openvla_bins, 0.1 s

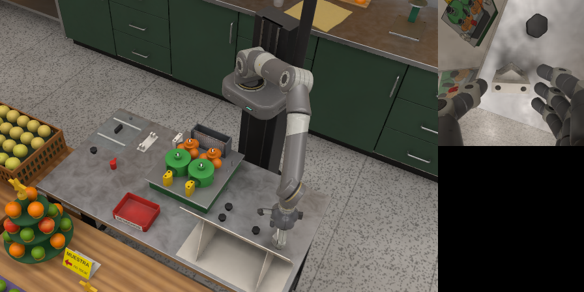R 238 344 1780, -4 69 72, 11 -71 69, 74, tips 0 -49 176, 30 47 178, 0 48 178, -30 47 178. Base. Camera 1572, 4 -69 -72

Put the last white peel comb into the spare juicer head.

128 129 129 128 128 128 124 128 128 128 128 128 128 128 128 128 128 128 128 128 128 128
